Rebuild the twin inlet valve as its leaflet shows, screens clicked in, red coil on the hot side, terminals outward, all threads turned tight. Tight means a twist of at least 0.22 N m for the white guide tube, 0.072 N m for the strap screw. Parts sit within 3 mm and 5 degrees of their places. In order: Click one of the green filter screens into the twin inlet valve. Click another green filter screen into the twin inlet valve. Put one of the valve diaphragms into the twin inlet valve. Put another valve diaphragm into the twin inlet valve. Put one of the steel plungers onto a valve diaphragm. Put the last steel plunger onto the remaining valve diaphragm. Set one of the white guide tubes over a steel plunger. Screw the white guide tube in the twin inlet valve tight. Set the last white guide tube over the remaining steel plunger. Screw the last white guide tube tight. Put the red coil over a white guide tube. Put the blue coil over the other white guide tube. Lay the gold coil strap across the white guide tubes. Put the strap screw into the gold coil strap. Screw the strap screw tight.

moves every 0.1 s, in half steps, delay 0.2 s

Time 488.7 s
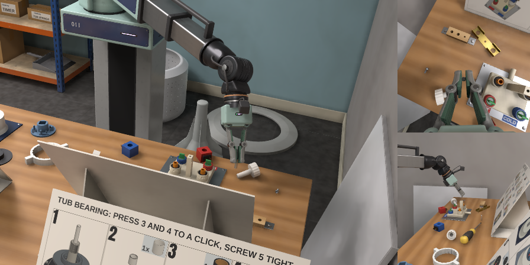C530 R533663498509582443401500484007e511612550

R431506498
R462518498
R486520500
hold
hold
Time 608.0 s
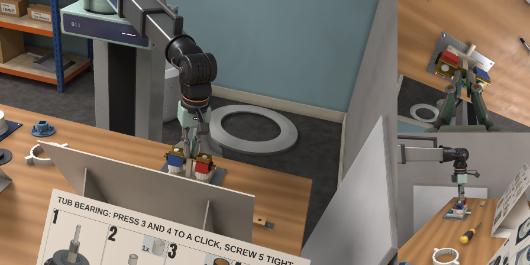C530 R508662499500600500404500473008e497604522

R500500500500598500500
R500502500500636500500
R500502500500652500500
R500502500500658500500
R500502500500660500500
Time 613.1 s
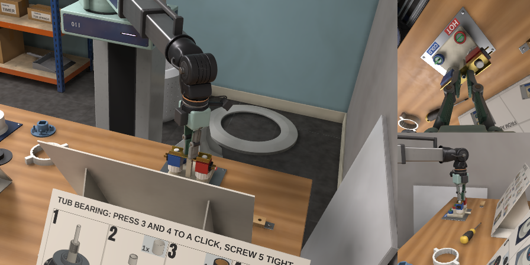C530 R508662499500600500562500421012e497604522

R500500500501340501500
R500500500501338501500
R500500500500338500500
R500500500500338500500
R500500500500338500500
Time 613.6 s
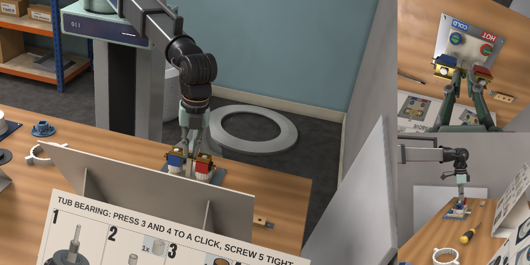C530 R508662499500600500595500530012e497604522

R500500500500340500500
R500500500500340500500
R500500500500340500500
R500500500500338500500
R500500500500338500500
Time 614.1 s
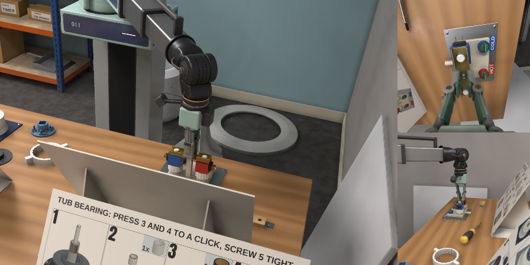C530 R508662500500600500527500596012e497604522

R500500500500342500500
R500500500500350500500
R500500500500370500500
R500500500500398500500
R500500500500430500488
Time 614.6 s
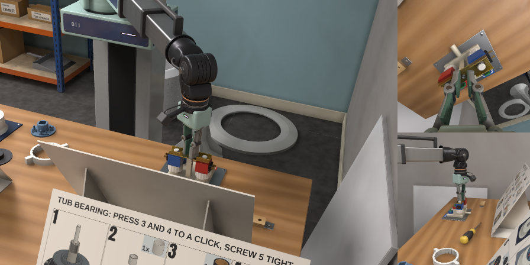C530 R508662499500600500421500561012e497604522

hold
hold
hold
hold
hold
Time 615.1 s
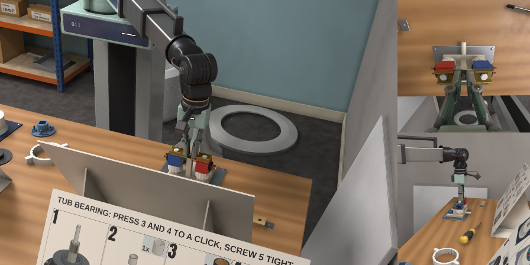C530 R508662499500600500403500526008e497604522

R500500500500526500500
R500500500500572500500
R500500500500616500500
R500500500500644500500
R500500500500654500500
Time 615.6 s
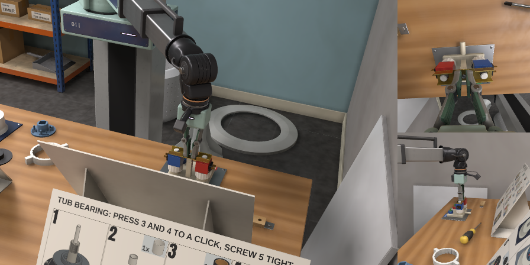C530 R508662499500600500410500544008e497604522

R499500501500656500500
R499500501500658500500
R499500501500658500500
R499500501500658500500
R499500501500658500500
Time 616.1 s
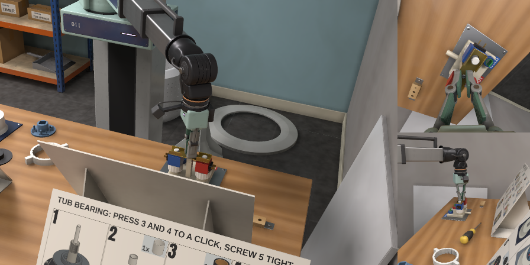C530 R508662499500600500483500599008e497604522

R499500501500658500500
R499500501500660500500
R499500501500660500500
R499500501500660500500
R499500501500658500500
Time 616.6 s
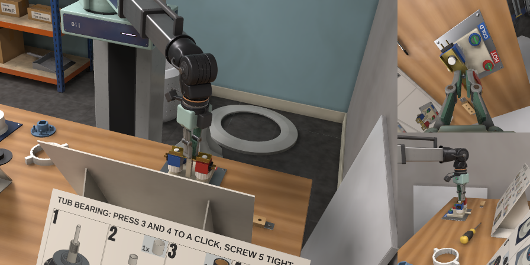C530 R508662499500600500585500552008e497604522

R499500501500658500500
R499500501500658500500
R499500501500658500500
R499500501500658500500
R499500501500658500500
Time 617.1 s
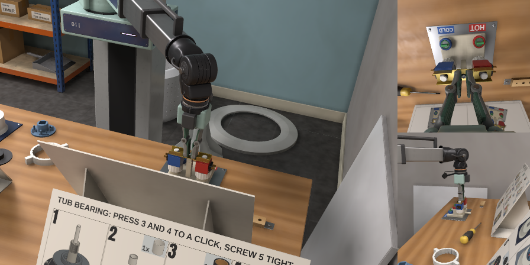C530 R508662499500600500586500449008e497604522

R500500500500658500500
R500500500500660500500
R500500500500660500500
R500500500500660500500
R500500500500642500500
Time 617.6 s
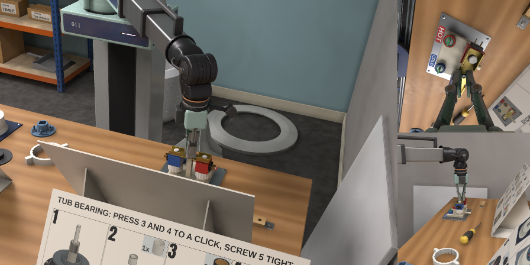C530 R508662499500600500506500400008e497604522

R500500500500614500500
R500500500500578500500
R500500500500544500500
hold
hold
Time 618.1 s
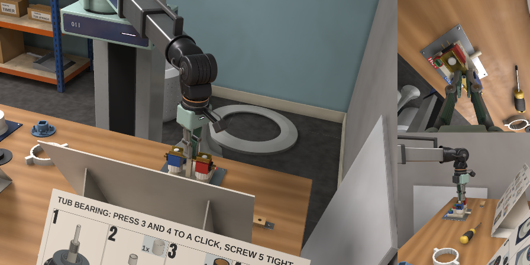C530 R508662499500600500423500437008e497604522

hold
hold
R500500500500500500510
R500500500500500500504
hold
hold
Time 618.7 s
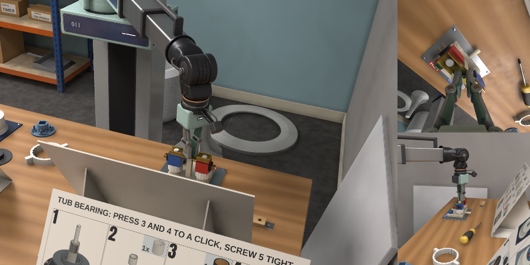C530 R508662499500600500420500441008e497604522

R500500500500492500500
R500500500500450500500
R500500500500404500500
R500500500500366500500
R500500500500348500500
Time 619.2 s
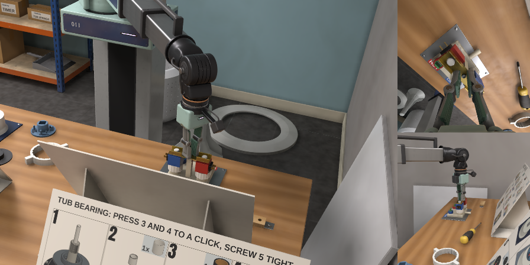C530 R508662499500600500433500426012e497604522

R500500500500340500500
R500500500500338500500
R500500500500338500500
R500500500500340500500
R500500500500340500500
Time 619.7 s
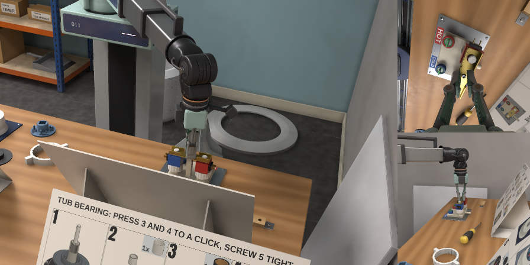C530 R508662499500600500522500403012e497604522

R500500500500340500500
R500500500500338500500
R500500500500338500500
R500500500500338500500
R500500500501338501500
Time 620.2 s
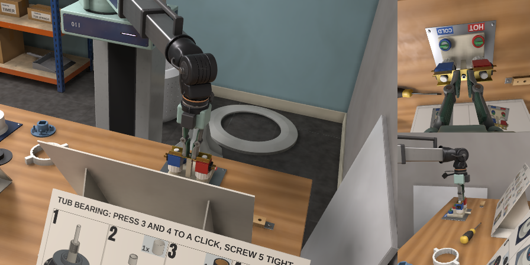C530 R508662499500600500597500476012e497604522

R500500500501340501500
R500500500500340500500
R500500500500340500500
R500500500500338500500
R500500500500338500500
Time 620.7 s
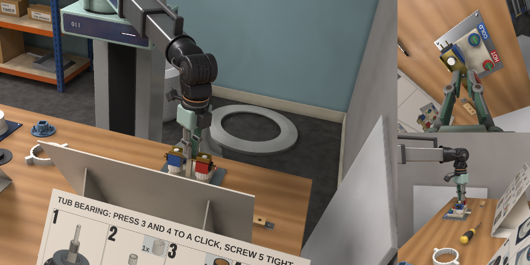C530 R508662499500600500565500576012e497604522

R500500500500338500500
R500500500500338500500
R500500500500340500500
R500500500500346500500
R500498500500358500500
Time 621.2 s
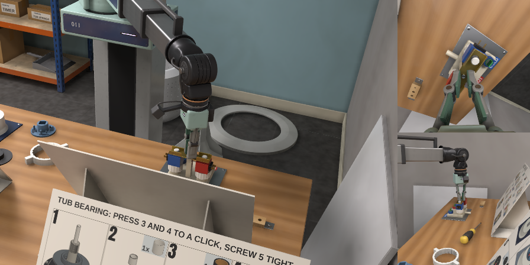C530 R508662499500600500451500587012e497604522

R500498500500384500500
R500500500500414500488
R500500500500448500500
hold
hold
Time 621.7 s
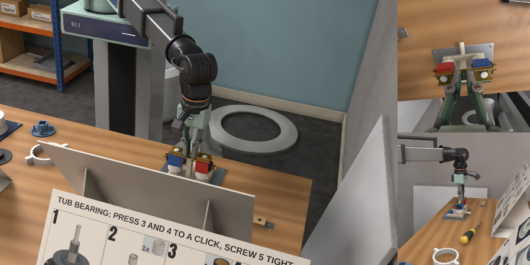C530 R508662499500600500405500530008e497604522

R500500500500506500500
R500500500500548500500
R500500500500594500500
R500500500500632500500
R500500500500650500500
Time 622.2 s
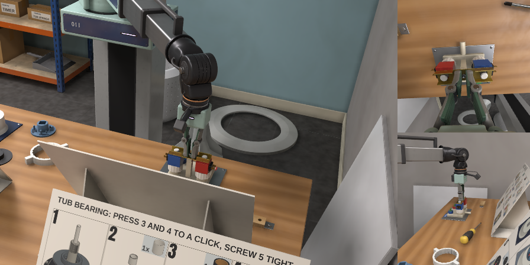C530 R508662499500600500410500544007e497604522

R499500501500656500500
R499500501500658500500
R499500501500658500500
R499500501500658500500
R499500501500658500500
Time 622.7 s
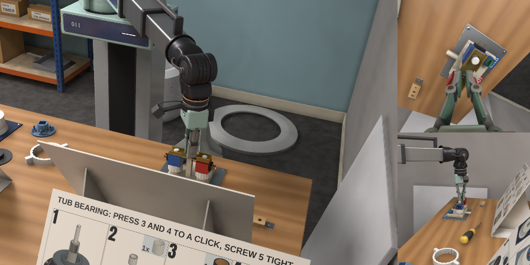C530 R508662499500600500483500599007e497604522

R499500501500660500500
R499500501500660500500
R499500501500660500500
R499500501500658500500
R499500501500658500500
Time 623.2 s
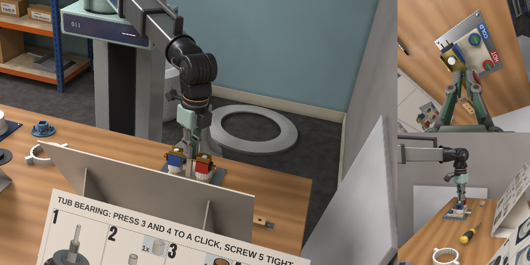C530 R508662499500600500586500552007e497604522

R499500501500658500500
R499500501501658499500
R499500501501658499500
R499500501500658500500
R499500501500658500500
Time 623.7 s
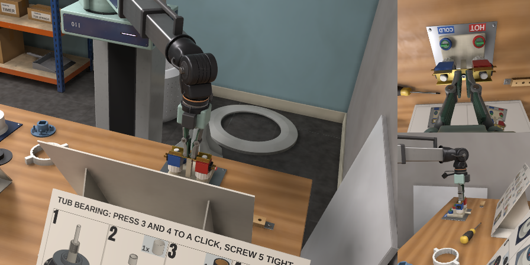C530 R508662499500600500586500449007e497604522

R500500500500658500500
R500500500500660500500
R500500500500660500500
R500502500500660500500
R500502500500654500500
